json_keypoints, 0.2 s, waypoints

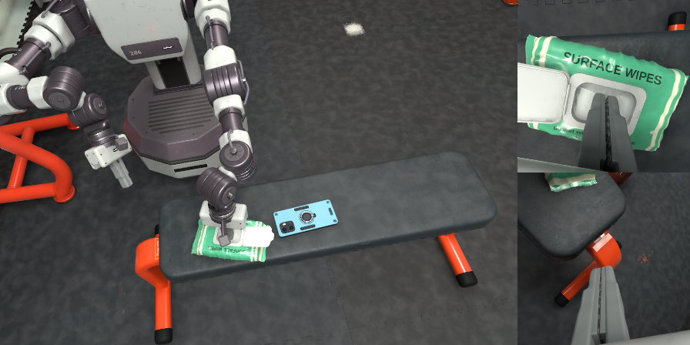R 575 -95 510, 60 19 -78, 75 -45 48, 0. L 733 154 422, 14 -3 -99, -30 -95 -1, 2. Camera 1094 235 1301, -53 3 -85, 16 98 -7
{"right": {"points": [502.5, -116.9, 602.7, 567.3, -90.0, 504.9, 582.4, -99.1, 514.4]}, "left": {"points": [716.4, 157.6, 540.6, 729.6, 143.3, 421.7, 736.1, 163.9, 421.9]}}

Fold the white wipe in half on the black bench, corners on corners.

{"right": {"points": [502.4, -116.9, 603.0, 567.3, -90.0, 505.2, 582.4, -99.1, 514.8]}, "left": {"points": [702.7, 161.6, 545.3, 732.7, 141.8, 430.3, 739.0, 161.8, 430.4]}}
